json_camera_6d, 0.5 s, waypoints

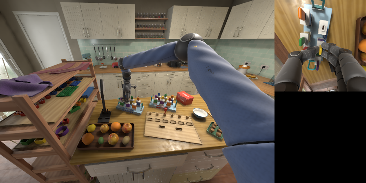R -93 77 887, -2 88 48, -28 45 -85, 3, tips 0 -13 176, 15 12 178, -15 12 178. Base. Head -5 30. Camera 640, 0 -87 -50
{"arm": {"position": [-0.093, 0.077, 0.887], "rotation": [0.960, 0.146, -0.238, -0.279, 0.453, -0.847], "gripper": 0.003, "thumb": [0.000, -0.013, 0.176], "index": [0.015, 0.012, 0.178], "middle": [-0.015, 0.012, 0.178]}, "base": [0.000, 0.000, 0.000], "head": [-0.090, 0.515]}

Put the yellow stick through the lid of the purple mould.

{"arm": {"position": [-0.092, 0.076, 0.887], "rotation": [0.960, 0.146, -0.238, -0.279, 0.453, -0.847], "gripper": 0.011, "thumb": [0.000, -0.018, 0.177], "index": [0.015, 0.017, 0.178], "middle": [-0.015, 0.017, 0.178]}, "base": [0.000, 0.000, 0.000], "head": [-0.088, 0.515]}
